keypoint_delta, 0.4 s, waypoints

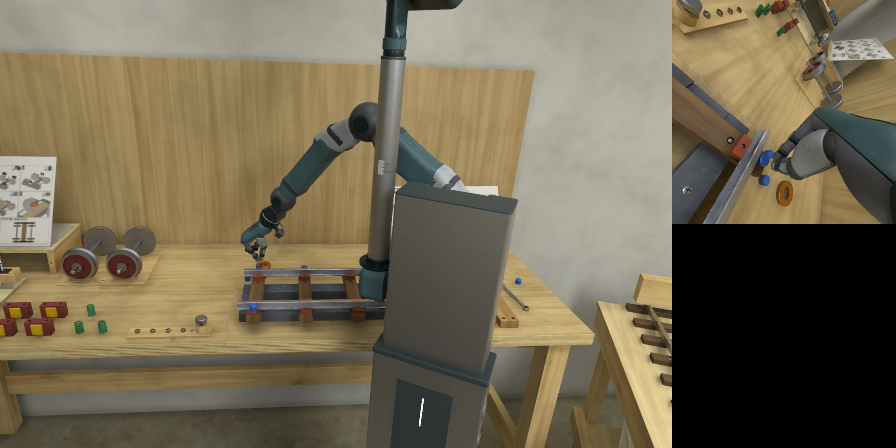R -222 672 1379, 13 96 26, -99 12 8, 0, tips 13 39 124, 18 49 125, 6 43 70. Base. Camera 781, 1 37 93, 100 -4 0

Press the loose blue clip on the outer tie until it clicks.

R501518500504500500495501501t501504499i500501500m500500501 B500500500
